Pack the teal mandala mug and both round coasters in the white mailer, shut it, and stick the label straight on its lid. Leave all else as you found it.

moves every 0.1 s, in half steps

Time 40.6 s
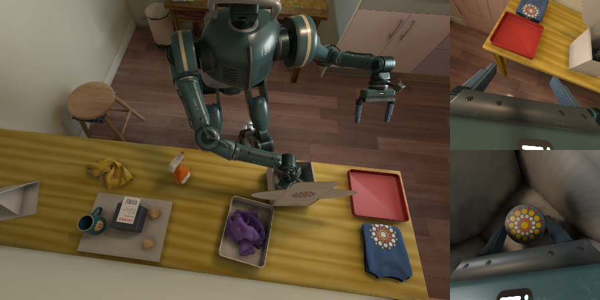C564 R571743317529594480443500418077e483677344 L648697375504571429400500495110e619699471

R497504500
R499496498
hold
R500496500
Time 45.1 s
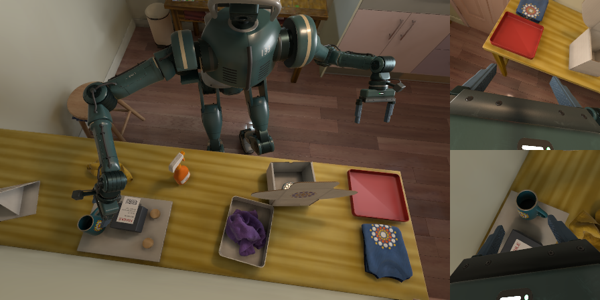C564 R382712285447579471452500588088e392656374 L648697375504571429400500495110e619699471

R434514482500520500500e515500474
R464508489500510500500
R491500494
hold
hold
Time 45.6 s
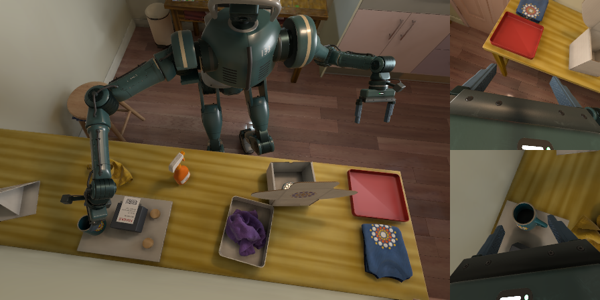C564 R375714283445580474458500591088e394656370 L648697375504571429400500495110e619699471

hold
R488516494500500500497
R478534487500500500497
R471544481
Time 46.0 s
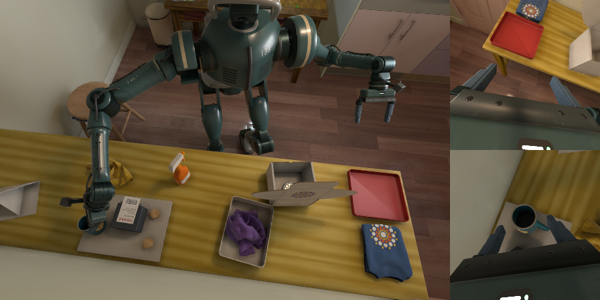C564 R372719281445580475458500591085e395658369 L648697375504571429400500495110e619699471

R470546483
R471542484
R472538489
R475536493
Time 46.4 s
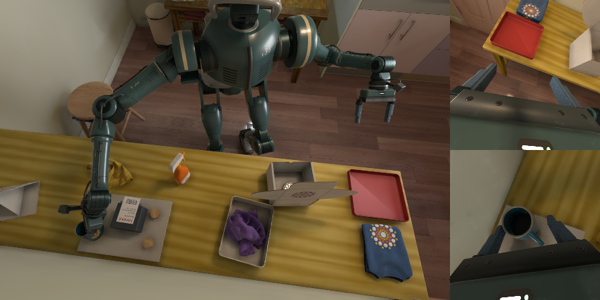C564 R366727277445579473457501590086e399662365 L649697375504571429400500495110e619699471

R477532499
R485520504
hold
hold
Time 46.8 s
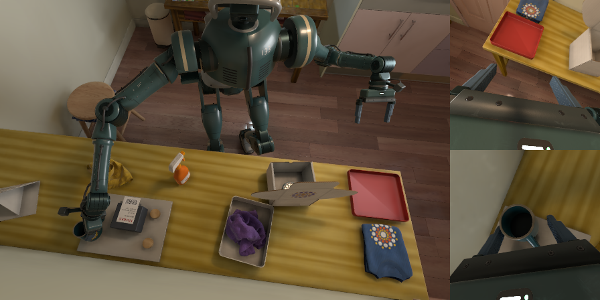C564 R365729276446579472457502590086e401664363 L649697375504571429400500495110e619699471

hold
R492506503502502503500
R489506496504500505500
R487504490502496506500
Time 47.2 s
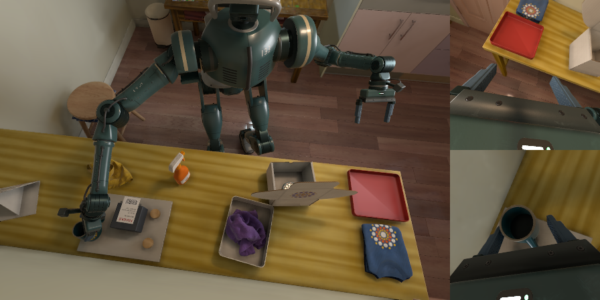C564 R363730275444578472457501590086e402664362 L648697375504571429400500495110e619699471

R484502485500494507500
R485500484499494506500
R489500488499496506500
R494500495500498503500
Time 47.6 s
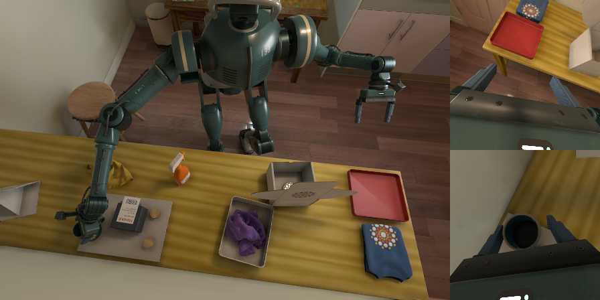C564 R360730272442575470453499588085e404665360 L648697375504571429400500495110e619699471

R499500498
hold
hold
R499498496500498500460
R500496493497498500460
